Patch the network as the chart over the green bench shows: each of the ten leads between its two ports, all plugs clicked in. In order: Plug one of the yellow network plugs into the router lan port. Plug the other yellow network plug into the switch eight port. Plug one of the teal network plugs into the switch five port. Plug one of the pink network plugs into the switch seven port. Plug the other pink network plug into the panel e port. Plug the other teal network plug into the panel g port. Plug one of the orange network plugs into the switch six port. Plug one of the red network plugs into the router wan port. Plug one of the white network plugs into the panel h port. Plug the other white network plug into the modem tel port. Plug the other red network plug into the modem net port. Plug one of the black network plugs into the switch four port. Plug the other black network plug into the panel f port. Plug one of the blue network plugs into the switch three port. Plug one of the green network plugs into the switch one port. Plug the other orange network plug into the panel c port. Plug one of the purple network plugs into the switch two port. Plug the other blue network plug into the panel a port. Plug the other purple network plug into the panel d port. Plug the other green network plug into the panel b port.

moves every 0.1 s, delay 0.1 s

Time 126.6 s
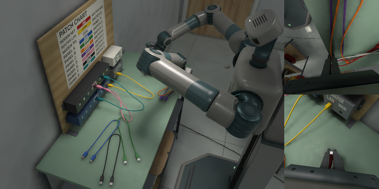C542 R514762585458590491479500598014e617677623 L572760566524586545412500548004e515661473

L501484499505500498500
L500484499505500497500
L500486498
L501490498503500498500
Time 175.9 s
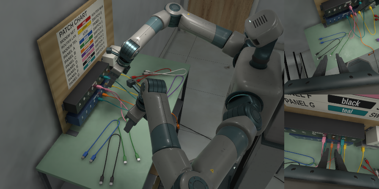C542 R467723514460590515535500594026e548650568 L494701419470593522559499581036e533654323

R497508502
R490524504
R486533506
R486536507
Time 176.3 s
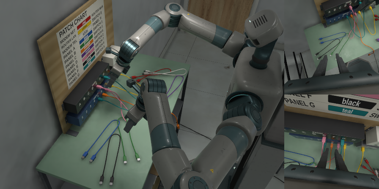C542 R464729514461591515535500594026e547654567 L494701419470593522558499581036e533654323

R486533507
R490526505
R493518503
R496510502
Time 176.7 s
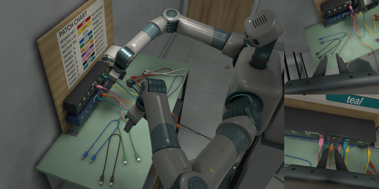C542 R460738516461591515535500594026e545660566 L494701419470593522559499581036e533654323

hold
hold
hold
hold
R501502501
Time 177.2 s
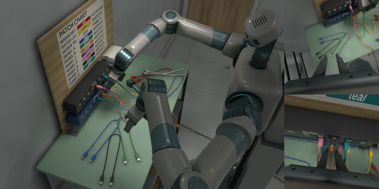C542 R459739516461591515535500594026e545661566 L494701419470593522559499581036e533654323

R500506501
R498510502500500501500
R497513502
R497512502
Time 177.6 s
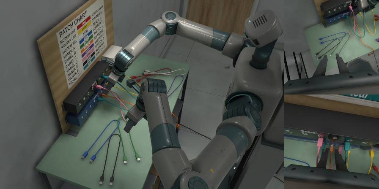C542 R459742517461591515535500594026e544663566 L494701419470593522559499581036e533654323

R497510502
hold
R500503501
hold
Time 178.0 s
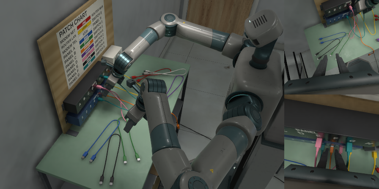C542 R458745517460591515535500594026e544665565 L494701419470593522559499581036e533654323

hold
hold
R500502501
R498506502
R497508502
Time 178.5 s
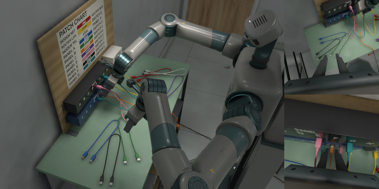C542 R457746517460591515535500594026e544666565 L494701419470593522559499581036e533654323

R497509502
R498506502
hold
hold
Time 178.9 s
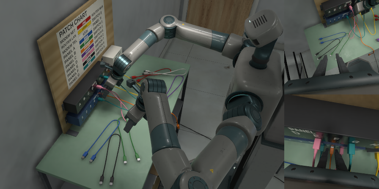C542 R456749518460591515535500594026e543667565 L494701419470593522559499581036e533654323

hold
R501499500500500500474
hold
hold
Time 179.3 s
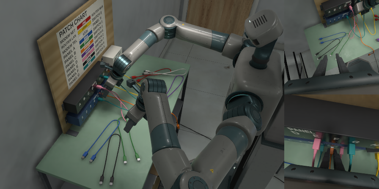C542 R456749518460591515535500594014e543667565 L494701419470593522559499581036e533654323

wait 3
R500499501
R498499502
R495499503
R492499504
R490499504
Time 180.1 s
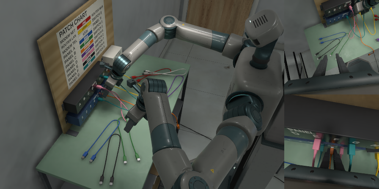C542 R456749518462591515535500594014e543668564 L494701419470593522559499581036e533654323

R490499505
R491499504
hold
R494499503500500503500
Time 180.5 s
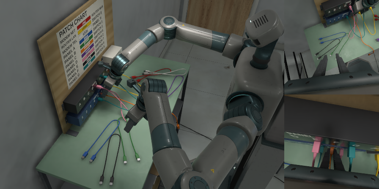C542 R455749518462591515535499594014e543668563 L494701419470593522559499581036e533654323

hold
hold
hold
R497499502
R500499501
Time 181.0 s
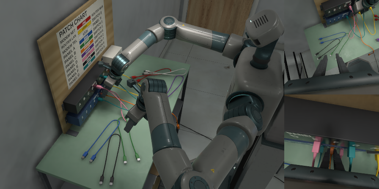C542 R455749518462591515535500594014e543668563 L494701419470593522559499581036e533654323

R501499501
R502499500500500502510
R502499500500500501509
hold
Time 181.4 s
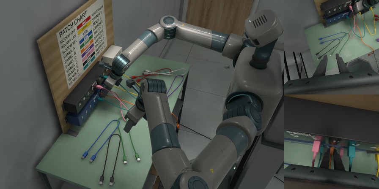C542 R455749518460591515535500594024e543668564 L494702419471593522558499581036e533654323

hold
R502497501
R503494500
R505489499
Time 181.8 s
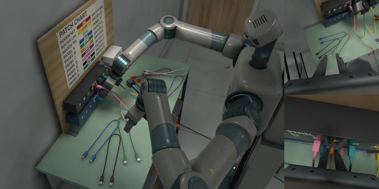C542 R455749518460591515535500594023e543667565 L494701419470593522558499581036e533654323

R508484498
R508483498
R507487499
hold
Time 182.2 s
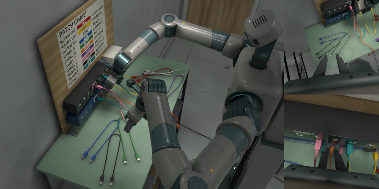C542 R457744517460590515535500594023e544664566 L494701419470593522559499581036e533654323

hold
hold
hold
R503494500
R506487499
